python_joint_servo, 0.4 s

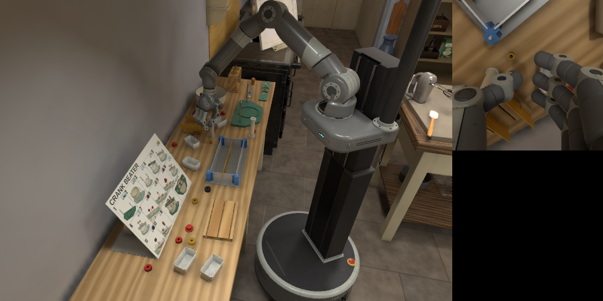R joints 63 53 18 92 -26 42 -71, 470 -437 138, 9 5 -99, 93 36 10, 12, tips 0 -19 175, 30 17 178, 0 17 178, -30 17 178. Torso joints 930. Base. Camera 847 910 1036, -27 -75 -61, -94 33 1
arm.servo_j([1.095, 0.927, 0.320, 1.607, -0.454, 0.734, -1.248])
arm.gripper.move(0.012)
arm.move_thumb(0.000, -0.019, 0.175)
arm.move_index(0.030, 0.017, 0.178)
arm.move_middle(0.000, 0.017, 0.178)
arm.move_ring(-0.030, 0.017, 0.178)
torso.move(0.930)
base.move(0.000, 0.000, 0.000)

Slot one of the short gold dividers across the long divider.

arm.servo_j([1.136, 1.154, 0.402, 1.141, -0.636, 1.092, -1.884])
arm.move_index(0.030, 0.016, 0.178)
arm.move_middle(0.000, 0.016, 0.178)
